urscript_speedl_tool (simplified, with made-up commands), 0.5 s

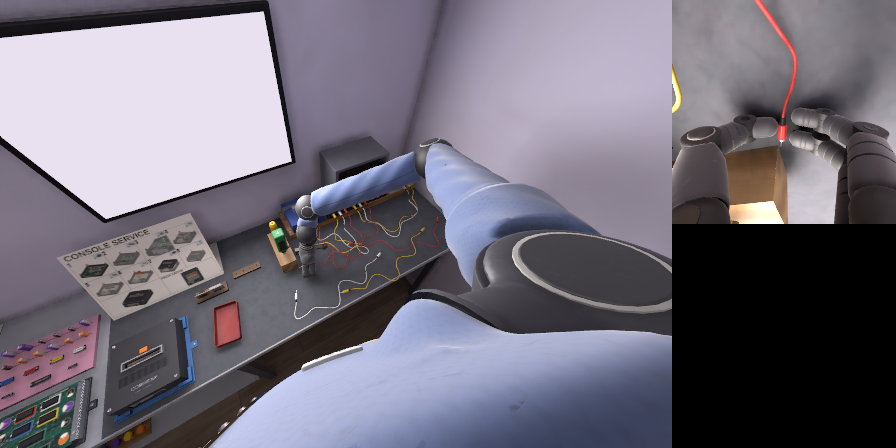R -132 924 478, -10 100 -2, 22 1 -98, 15, tips 0 -19 159, 15 18 160, -15 18 160. Base. Head -29 52. Camera 927, 0 79 62, 100 0 0

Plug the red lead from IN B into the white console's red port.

speedl(in_tool([-0.001, -0.002, -0.006, 0.00, 0.00, 0.06]), a=5)
rq_move(254)
set_thumb([0.000, 0.004, 0.000])
set_index([0.000, -0.013, 0.000])
set_middle([0.000, -0.012, 0.000])
set_base([0.000, 0.000, 0.000])
set_head([0.00, 0.00])
